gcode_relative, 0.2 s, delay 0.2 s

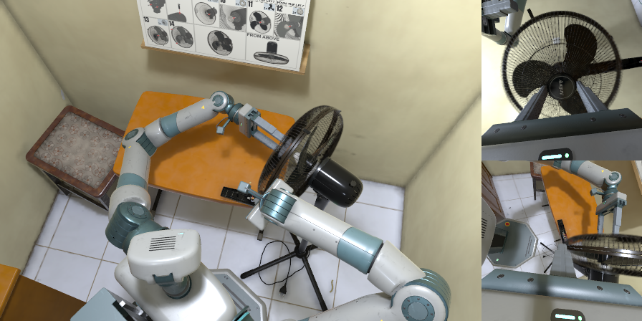R 369 23 1093, 17 39 -90, 98 5 21, 0. L 594 126 988, 6 -100 -1, 0 1 -100, 77. Base. Camera 39 -265 2259, 30 32 -90, 69 -73 -3

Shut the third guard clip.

T1 G91 G1 X1.5 Y6.2 Z-5.6
T2 G91 G1 X0.0 Y0.0 Z0.0 A0.0 B0.0 C0.0 S67.0
